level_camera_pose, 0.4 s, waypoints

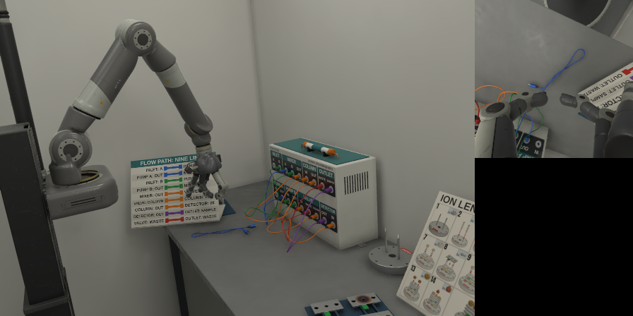R -145 541 1566, 9 99 -4, -68 9 73, 20, tips 0 -23 158, 30 125 157, 0 20 160, -30 124 158. Base. Camera 689, -3 25 97, 99 11 0
R464635642509599496432509573020t500500500i500500500m500500500r500500500 B500500500

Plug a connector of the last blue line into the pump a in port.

R448660643495600504425494566020m500499499r500502499
